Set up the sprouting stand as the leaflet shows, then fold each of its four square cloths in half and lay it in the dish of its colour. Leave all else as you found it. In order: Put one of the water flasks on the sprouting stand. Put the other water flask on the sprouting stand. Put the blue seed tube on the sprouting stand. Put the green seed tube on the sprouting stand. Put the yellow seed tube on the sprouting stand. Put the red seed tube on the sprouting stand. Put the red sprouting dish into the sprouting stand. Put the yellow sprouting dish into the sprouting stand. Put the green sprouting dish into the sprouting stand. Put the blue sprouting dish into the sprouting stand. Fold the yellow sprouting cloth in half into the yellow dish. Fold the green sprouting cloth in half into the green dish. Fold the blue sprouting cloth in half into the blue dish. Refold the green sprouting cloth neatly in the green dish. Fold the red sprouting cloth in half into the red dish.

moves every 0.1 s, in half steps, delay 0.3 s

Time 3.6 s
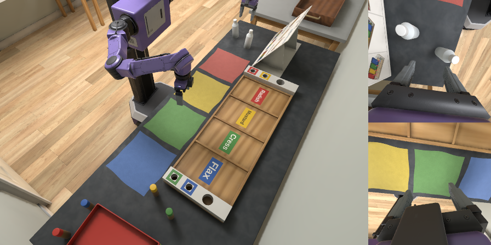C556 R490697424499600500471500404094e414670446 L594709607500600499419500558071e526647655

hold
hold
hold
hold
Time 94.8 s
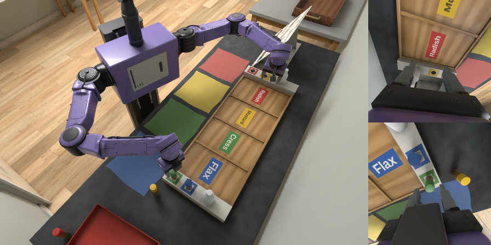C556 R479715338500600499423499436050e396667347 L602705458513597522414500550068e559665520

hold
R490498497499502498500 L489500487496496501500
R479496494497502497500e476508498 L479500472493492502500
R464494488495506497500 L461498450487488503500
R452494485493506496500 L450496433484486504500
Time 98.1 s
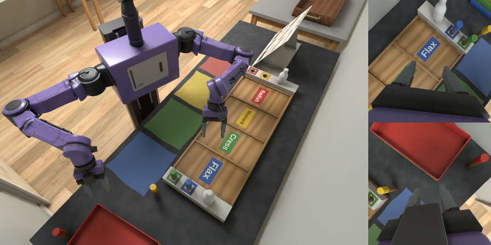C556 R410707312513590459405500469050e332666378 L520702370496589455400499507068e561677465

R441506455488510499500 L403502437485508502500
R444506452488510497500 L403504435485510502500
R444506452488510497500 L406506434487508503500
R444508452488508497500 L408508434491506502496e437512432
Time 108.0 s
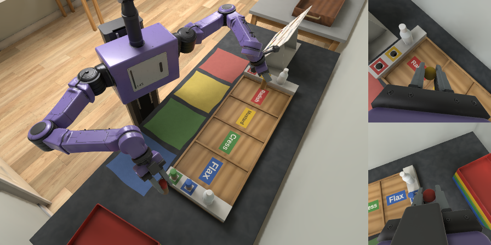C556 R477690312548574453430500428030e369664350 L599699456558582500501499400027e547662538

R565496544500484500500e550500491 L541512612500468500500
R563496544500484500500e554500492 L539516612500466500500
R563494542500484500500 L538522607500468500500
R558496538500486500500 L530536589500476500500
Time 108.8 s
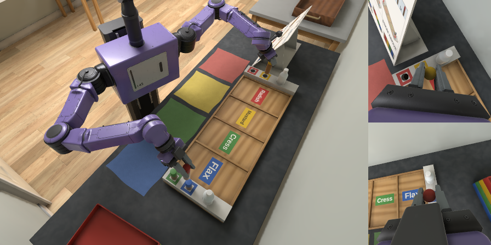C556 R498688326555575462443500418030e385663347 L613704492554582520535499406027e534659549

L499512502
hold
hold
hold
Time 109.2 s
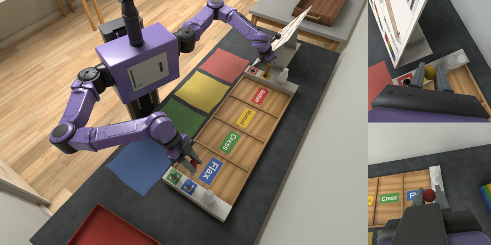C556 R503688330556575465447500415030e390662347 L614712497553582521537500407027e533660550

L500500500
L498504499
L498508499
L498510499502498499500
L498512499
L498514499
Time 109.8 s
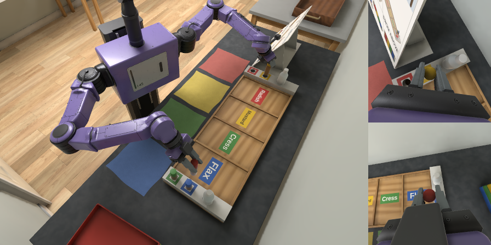C556 R504688330556575465447500415030e390662347 L614713497553582521537500407027e533660550

L498516499
L498514499
L500514500
L500514500
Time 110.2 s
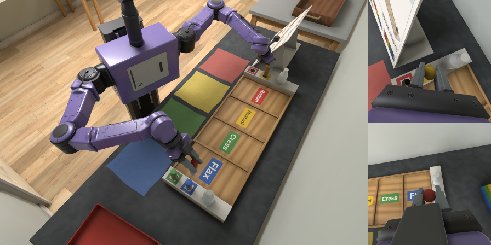C556 R504688330556575465447500415030e390662347 L614715496554581522538500408027e533660550

L500514500
L500516500
L500516500
L500516500
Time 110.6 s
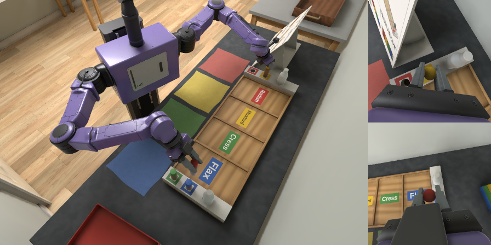C556 R504688330556575465447500415030e390662347 L614717496554581522538500408027e534661550

L500514500
L500514500
L499516502e503492497
L499516502e503492497
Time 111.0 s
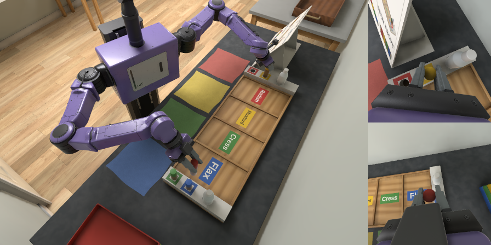C556 R504688330556575465447500415030e390662347 L614720496554581522538500408027e534661550

L499516502e503494497
L500514500e502502499
L500514500
L500512500
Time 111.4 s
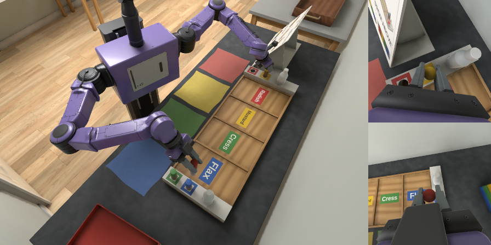C556 R504688330556575465447500415030e390662347 L614722496553582522538500408027e534660549

L500510500
hold
hold
L499502502
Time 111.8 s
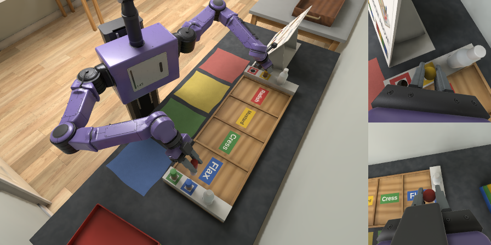C556 R504688330556575465447500415030e390663347 L614725496554581522538500408027e535661549

hold
hold
L499502502499500502523
hold
hold
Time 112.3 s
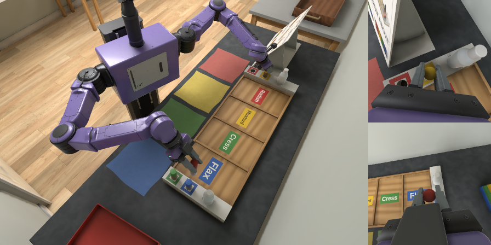C556 R504688330556575465447500415030e390663347 L614725496554581522538500408027e535661549

hold
L499496498
L495488497
L491476496
L483458493
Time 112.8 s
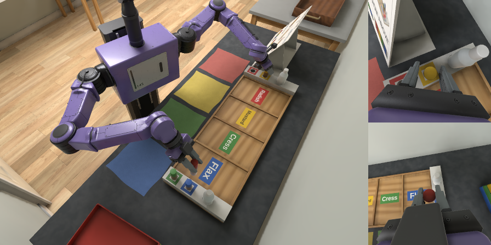C556 R504688330556575465447500415030e390663347 L614725497553582522538500408050e535661549

L476442489
L467434483502502501500
L461434477501504502500
L458446470502514509500
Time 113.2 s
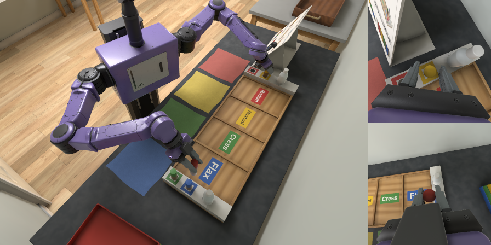C556 R504688330556575465447500415030e390663347 L613722496553582522538500408050e534661549

L457460466502524517500
L454476461503532521500e495492503
L453484459502534523497e501492498
L450490456502534525500e502492499
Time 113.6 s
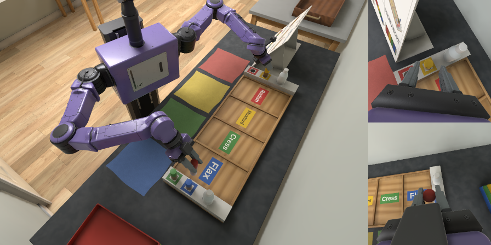C556 R504688330556575465447500415030e390663347 L607712493553582521536501407050e532659551

L448490453502534525500
L448490453502536525500
L448490453502536525500
L446492455501536527500
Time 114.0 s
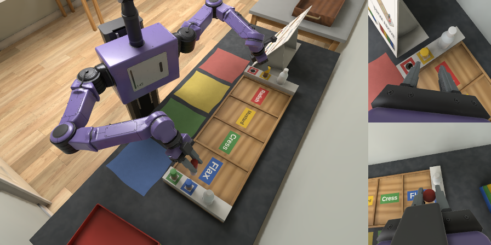C556 R504688330556575465447500415030e390662347 L600708486545588513518506402047e531658551

L446490455501534527500
L446490455502536525500
L448490455502536525500
L448490455502536525500
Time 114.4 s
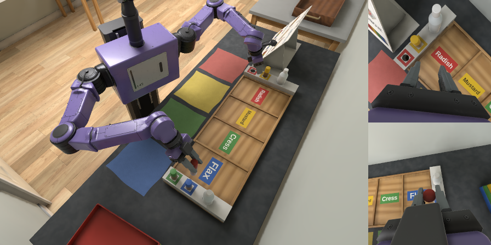C556 R504688330556575465447500415030e390663347 L591707479535594506497508400047e533658550

L448490455502534525497
L447490457502534525500
L447490457502534525500
L451490460502532523500e530498473
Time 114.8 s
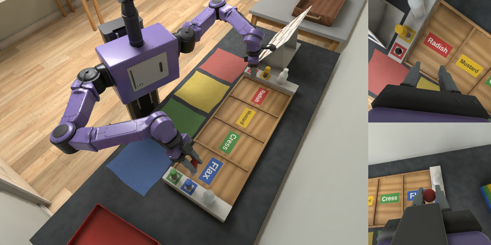C556 R504688330556575465447500415030e390662347 L583705471522598502476507403047e537659547

L455492465501530521500
L466494472502522517500
L474494481501516513500
L485496488500510508500
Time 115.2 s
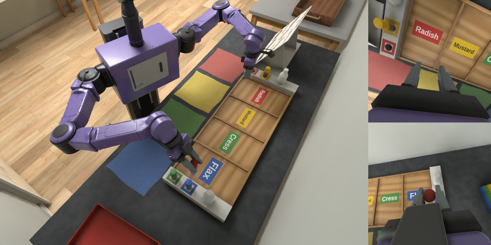C556 R504688330556575465447500415030e390662347 L574704464508600500457504410044e542660543

hold
hold
hold
hold
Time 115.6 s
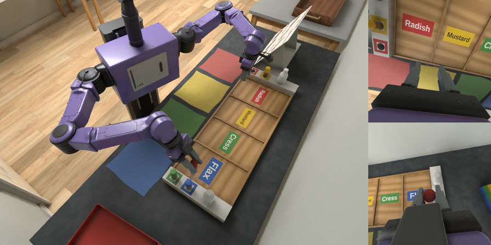C556 R504688330556575465447500415030e390662347 L569703461500600500448501415044e545660540

B500500502
B500500508
B500500519
B500500530
R503500503 L501500504 B500500541
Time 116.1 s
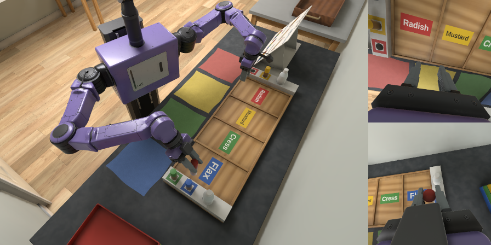C556 R504688330556575465447500415030e390662347 L569703461499600500447500415044e545660540

B500500550
R503500503 B500500560
L499500502 B500500567
L499500502500498500500 B500500574
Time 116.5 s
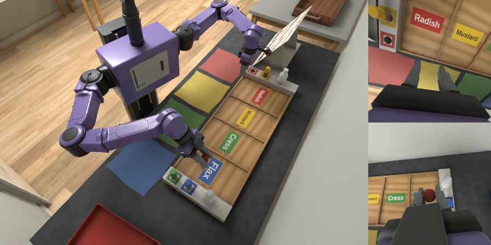C556 R516688337559575470455500411030e399662344 L569703473500600500455500411044e540660548

B500500578
R499498502 L499500502 B500500583
R499498502 L499500502 B500500585
B500500587
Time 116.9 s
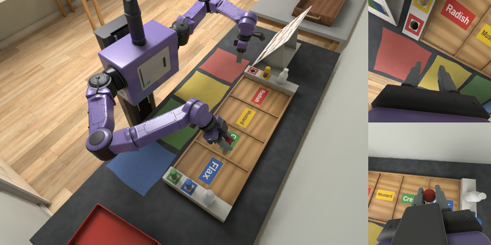C556 R540688356564575482473500404030e423662340 L566703499499600500473500404044e523660566

B500500586
R500500500501498498500 B500500584
B500500581
B500500576
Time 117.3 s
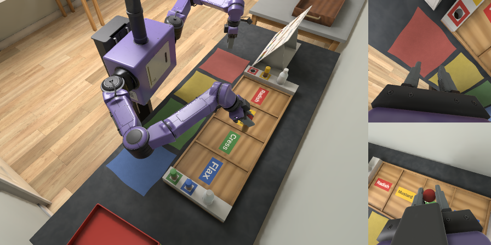C556 R564688385566575498496500400030e453662342 L555703531499600500497500400044e498660585

R498498499500500500500 B500500570
B500500562
B500500555
R499500498 B500500545
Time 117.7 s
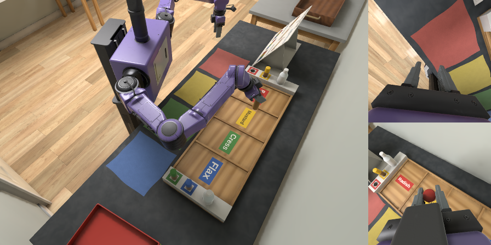C556 R580688416566574513519500402030e482663350 L538703556500600500520500402044e469660597

L501500498 B500500535
B500500524
R499500496 L501500496 B500500514
R499500496 L503500497500502500500
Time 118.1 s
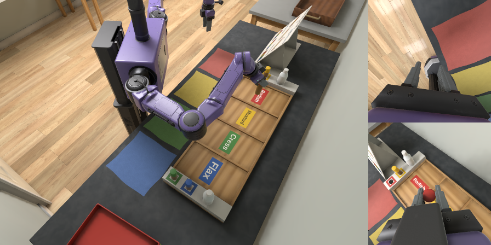C556 R586688439563574522533500406030e500662359 L524703571500600499534500406044e449660601

hold
hold
hold
hold
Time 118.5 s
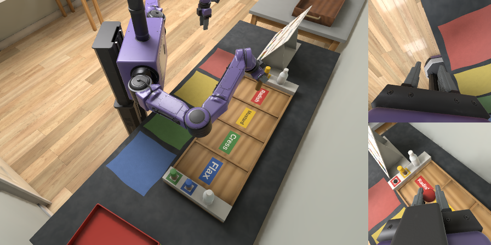C556 R586688444562574524537500407030e505662362 L521703574500600499537500407044e442660602

R501502513
R504506526500498500500
R504510547500496500500
R506514562500494500500
R507516574500494500500e531504548
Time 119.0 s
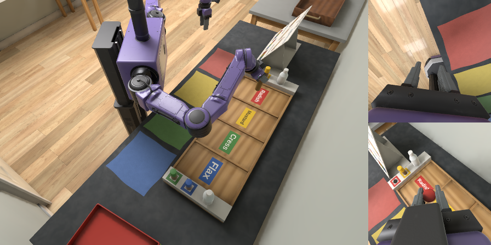C556 R586688444562574524537500407030e505662362 L521703573500600499536500407044e443660602

R510518579500492500500e533508554
R509520583501492498500e534514559
R510520586501492498500e531508562
R508520587501492498500e531508564 Le500500500
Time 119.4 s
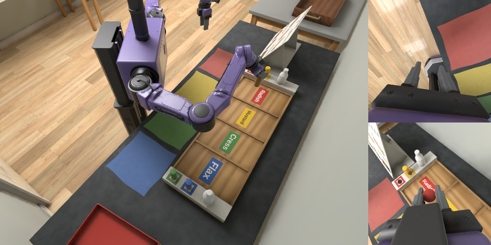C556 R588690454561575526539500408030e509662368 L521703574500600500536500407044e443660602

R508520587500492500500e528508567
R510518587502492501500e527508571
R510520586502492501500e523510570
R510522586501492498500e519512569
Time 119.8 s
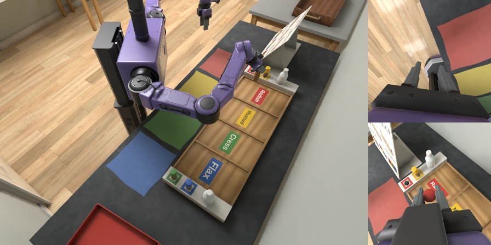C556 R589694467560574529543500410030e514664378 L521703573500600500536500407044e443660602

R508520585501492498500e516510573
R508520585501492498500e515510576
R508520585e511508577
R510522586500492500500e506508578
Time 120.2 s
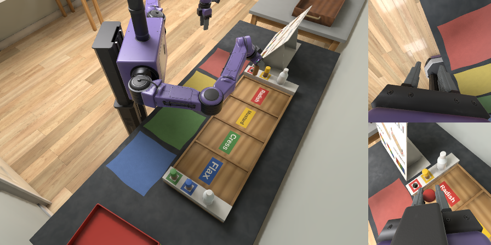C556 R591697482559575532548500412030e518665389 L521703574500600500536500407044e443660602

R511524584500492500500e503512582
R514534578
R517542569501496498500
R519550553
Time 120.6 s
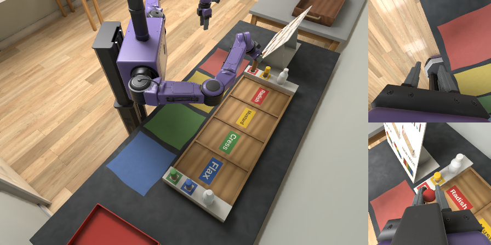C556 R593701495557575534551500414030e520666402 L521703574500600500536500407044e443660602

R519552536
R517544521
R513534512
R509520506
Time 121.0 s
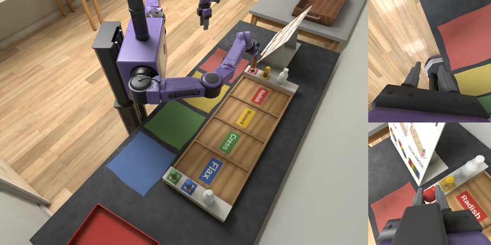C556 R595708506557575535553500415030e520669415 L521703574500600499536500407044e443660602

hold
hold
hold
hold
